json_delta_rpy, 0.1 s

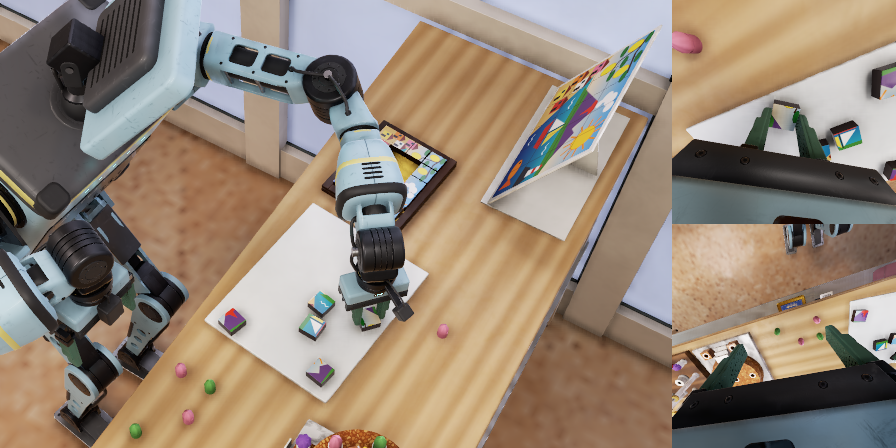R 357 -244 224, 0 0 -100, 0 100 0, 110. L 621 121 32, -1 -1 -100, -60 -80 1, 35. Base. Camera 1023 -700 1579, -29 50 -81, 82 57 5

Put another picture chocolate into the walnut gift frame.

{"left": {"position": {"x": -1.2, "y": 1.7, "z": 7.0}, "grip": 0.27}}
